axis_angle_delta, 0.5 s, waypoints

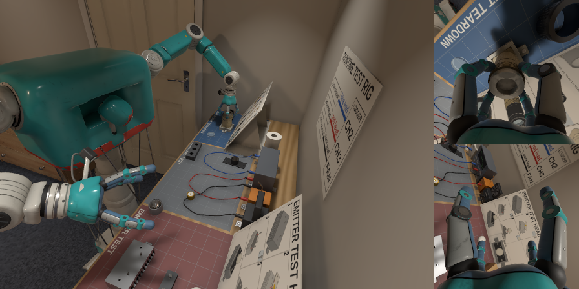R 464 -224 311, 60 72 -34, 79 -60 12, 126, tips 0 -73 123, 72 0 123, 0 72 123, -72 0 123. L 278 613 92, -1 -1 -100, -37 93 0, 53, tips 0 34 122, 33 0 122, 0 -33 123, -33 0 123. Base. Camera 722 -418 664, -36 73 -58, 88 47 5

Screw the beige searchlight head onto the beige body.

right position: 0.0 0.0 0.0
left position: -0.1 0.1 -0.2; rotation: 0.00 -0.01 -1.00 59.8; gripper: 3.8; thumb: 0.0 -1.1 -0.3; index: -1.8 0.5 -0.6; middle: -0.2 1.5 -0.4; ring: 1.7 0.5 -0.5
